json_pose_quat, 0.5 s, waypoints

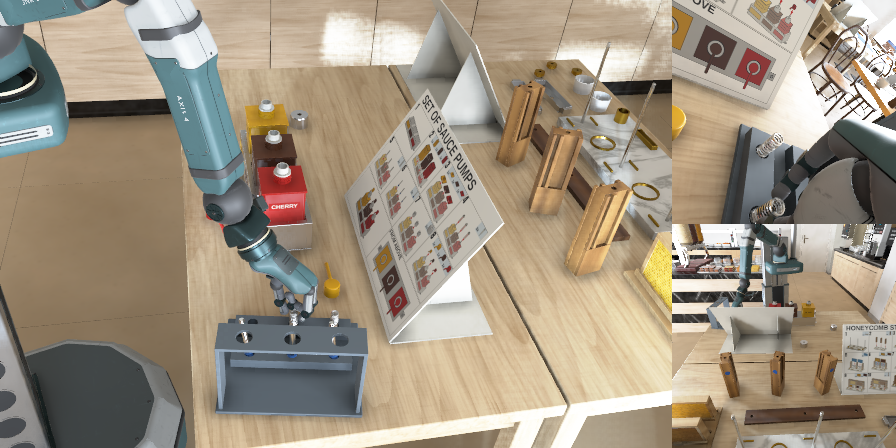R 397 -433 855, 0 0 -100, 59 -81 0, 8, tips 15 31 125, 16 63 126, 6 43 74. Base. Camera 24 -1144 1723, 41 65 -64, 88 -48 7
{"arm": {"position": [0.397, -0.433, 0.855], "rotation": [0.001, -0.950, -0.312, 0.000], "gripper": 0.008, "thumb": [0.015, 0.031, 0.125], "index": [0.016, 0.063, 0.126], "middle": [0.006, 0.043, 0.074]}, "base": [0.000, 0.000, 0.000]}

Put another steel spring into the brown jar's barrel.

{"arm": {"rotation": [0.002, -0.950, -0.312, -0.001], "gripper": 0.000, "thumb": [0.015, 0.039, 0.123], "index": [0.016, 0.053, 0.124], "middle": [0.006, 0.043, 0.073]}}
